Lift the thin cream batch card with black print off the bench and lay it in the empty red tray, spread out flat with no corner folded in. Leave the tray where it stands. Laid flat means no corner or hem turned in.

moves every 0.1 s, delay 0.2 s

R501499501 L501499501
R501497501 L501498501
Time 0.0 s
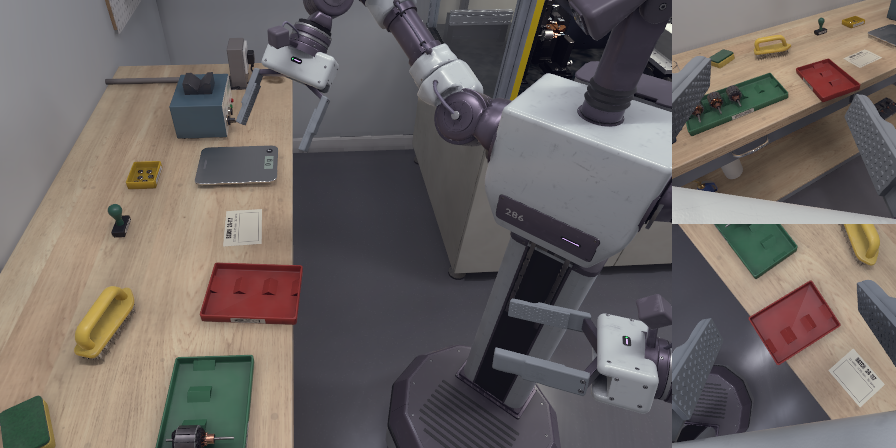C543 R476609420461576448410481540104e521573513 L551620333411517542546531583104e656652299

R501493501e499493499 L501493501e499494500
R502487500e499487499 L502487500e500488500
R502480500e499480499 L502480500e500481500
R502475501e501476499 L502475501e499477499
R501470501e502472498 L501471501e497473498
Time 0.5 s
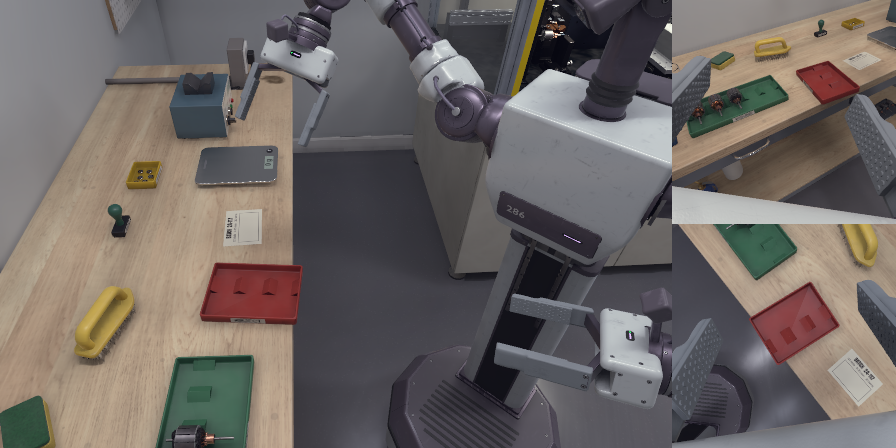C543 R476606420461576448410481540104e521570513 L551617333411517542546531583104e656649298

R501472501e501474498 L501472501e498474499
R501475500e499476499 L501475500e499476500
R501478500e499477499 L501477500e500478500
R501478501e499477499 L501478500e500478501
R502477501e499477499 L501477501e500478500
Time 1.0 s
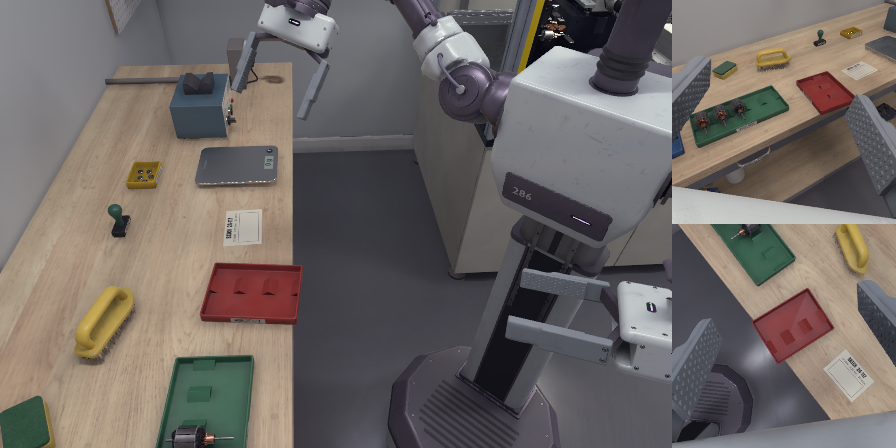C543 R476593420461576448410481540104e522559512 L551604333411517542546531583104e656638298

R502475501e499476499 L502476501e499477500
R502475501e500475499 L502475501e499476500
R501475501e499475499 L502475501e499477500
R501477500e499476499 L501476501e499477500
R501477500e499477499 L501477501e500478500
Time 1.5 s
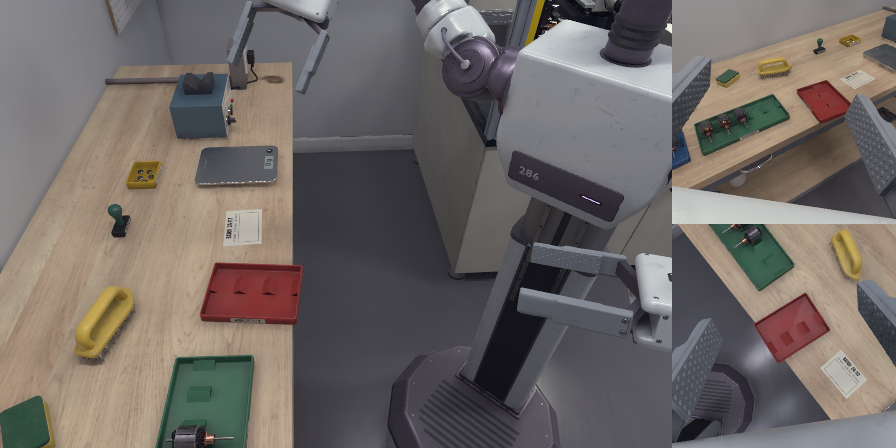C543 R476582420461576448410481540104e522548512 L551593333411517542546531583104e656626298

R501479501e499478499 L501478500e500479500
R502477501e499477499 L502477500e500478500
R502476501e499476499 L502476501e499478500
R502476501e499476499 L501477501e500478501
R502480501e497479500 L501481501e501481502
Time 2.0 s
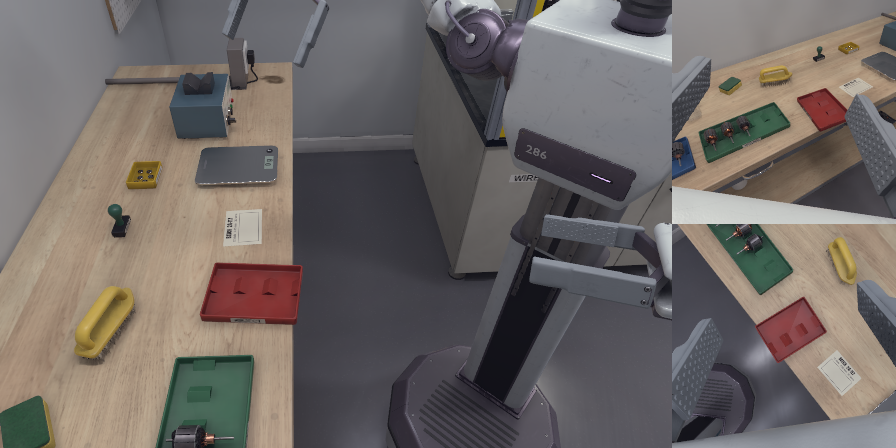C543 R476571420461576448410481540104e522537512 L551582333411517542546531583104e656616298

R501486500e496484500 L501487500e502486502
hold
R501498501 L501498501
hold
hold
